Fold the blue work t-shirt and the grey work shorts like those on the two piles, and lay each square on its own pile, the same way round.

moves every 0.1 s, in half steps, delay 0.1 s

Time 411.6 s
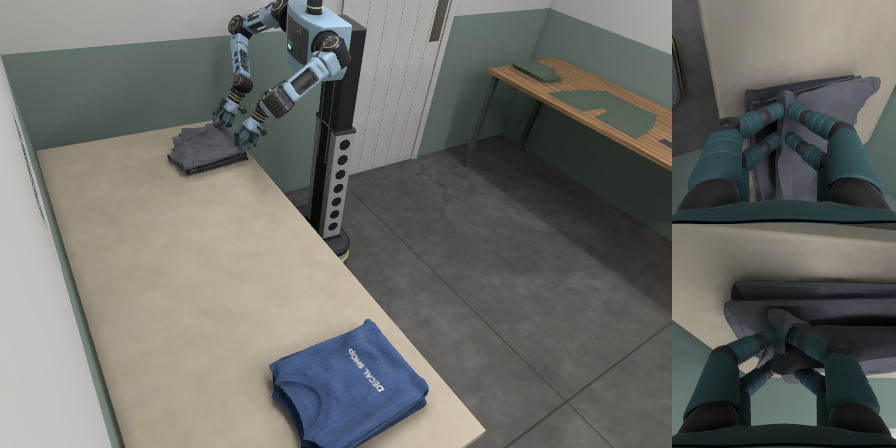C539 R394769732454582465560500420000t519489628i519506627m481505627r481492628e409685816 L425770694454582466435443450000t518509628i519494627m481491628r481508628e467691647

R514504508500496500500 L515506510500496500500
L511504508
R506502503
R504500503502498499500 L505500502500498500500
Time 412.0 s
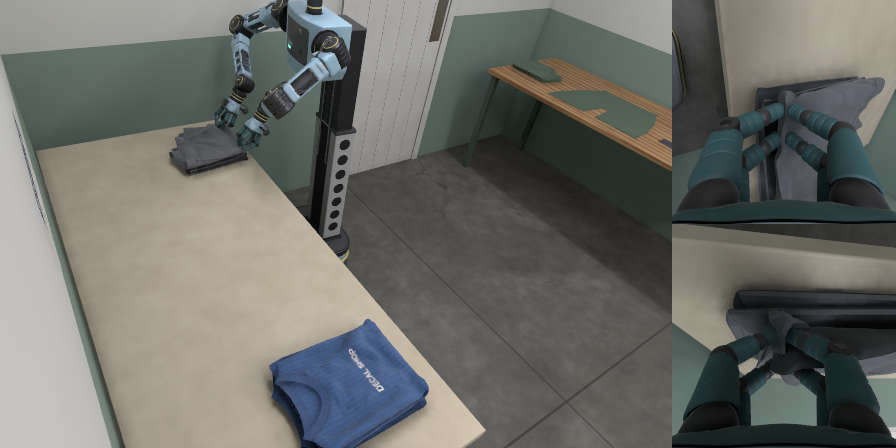C539 R395770733455582464562500421000t519489628i519506627m481505627r481492628e409685817 L427771696455582465436443449000t518509628i519494627m481491628r481508628e467692648

hold
R503500501
hold
hold
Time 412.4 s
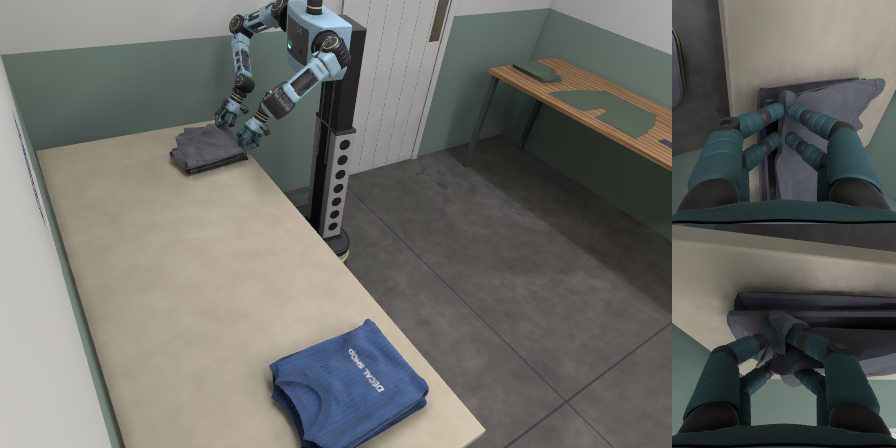C539 R396770734455582464562500422000t519489628i519506627m481505627r481492628e409685817 L427771696455582464436443449000t518509628i519494627m481491628r481508628e467692649

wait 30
Rt500521489i500470478m500470478r500532477 Lt501478487i500530478m500532477r500468476
Rt500516492i500476485m500476484r500526484 Lt501483492i500523486m500526485r500474484
Rt500514494i500479488m500479487r500523487 Lt501485493i500521488m500523487r500477486
Rt500507498i500490495m500490495r500512494 Lt501493497i500510495m500513494r500488494
Rt500497502i500505502m500506502r500497501 Lt500504501i500496502m500498501r500503501
Rt500493502i500512503m500512503r500490502 Lt500508503i500489504m500491503r500509503
Rt500493502i500513503m500513503r500489502 Lt500509503i500488504m500490503r500510503
Rt500494502i500512503 Lt500508502
Rt500498501i500509502m500504501r500497501 Lt500504501i500496501m500497501r500504501
